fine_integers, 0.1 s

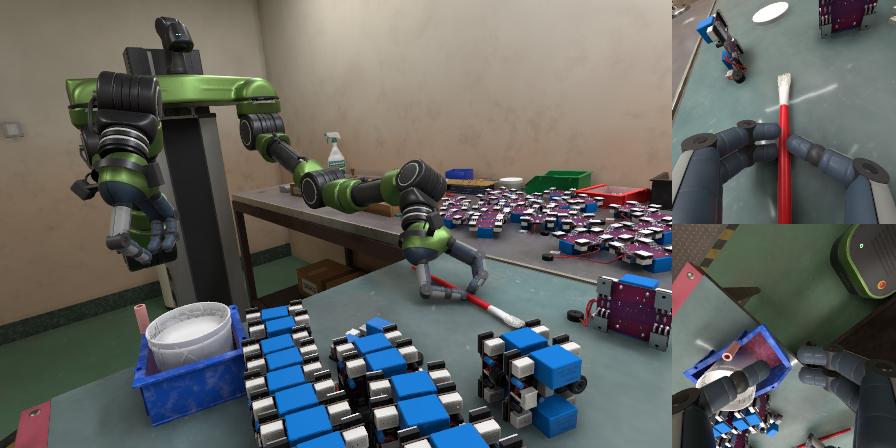R 672 -247 134, 1 9 -100, -79 61 4, 26, tips 0 -22 129, 12 21 130, -12 21 130. L 921 155 10, 79 -2 -62, -28 -90 -33, 6, tips 0 11 130, 12 -11 131, -12 -12 131. Camera 1245 -313 290, -80 55 -25, 58 81 -10
67186,-24658,13362,-13582,27745,1084,2572,0,-2196,12935,1151,2086,13028,-1151,2086,13028,92059,15477,1036,-26042,6093,-12774,560,0,1118,13006,1151,-1135,13100,-1152,-1170,13116

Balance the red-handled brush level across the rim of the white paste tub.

67184,-24651,13355,-13583,27749,1083,2616,0,-2249,12918,1151,2114,13040,-1152,2114,13040,92073,15517,971,-26042,6094,-12778,0,0,822,12959,1151,-537,13051,-1151,-879,13069
